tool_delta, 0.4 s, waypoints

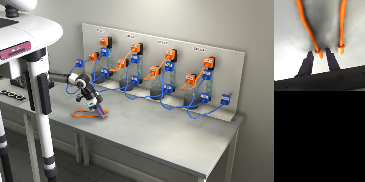R -187 982 1685, 44 90 -3, 7 0 100, 32. Base. Camera 999, 0 44 90, 100 -1 0

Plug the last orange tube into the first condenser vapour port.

R503500503500500500468 B500500500
